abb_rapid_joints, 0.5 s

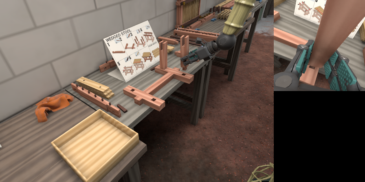R joints 137 7 14 127 8 44 -21, 751 -114 941, 80 14 -58, 17 -99 0, 36. Torso joints 619. Base. Camera 250 738 1438, 61 -54 -59, -71 -70 -10
MoveAbsJ [137.3,7.5,14.5,127.4,8.2,43.5,-20.6], vmax, fine, tool0;
g_MoveTo 35.5;
Set_torso [619.1];
Set_base [0.0,0.0,0.0];

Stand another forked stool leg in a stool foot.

MoveAbsJ [133.3,3.9,15.5,127.1,14.7,52.9,-18.1], vmax, fine, tool0;
g_MoveTo 25.7;
Set_base [-0.2,0.0,0.0];
